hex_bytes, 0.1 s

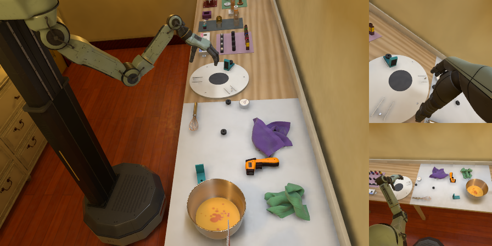R -15 883 1374, 0 100 0, 98 0 -21, 115, tips 19 -13 148, 27 125 149, 5 126 150, -16 126 145. Base. Camera 1074, -10 70 71, 99 14 0

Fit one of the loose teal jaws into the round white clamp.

7FF8018008017FF800000800800800800800800800800800800800800800800800
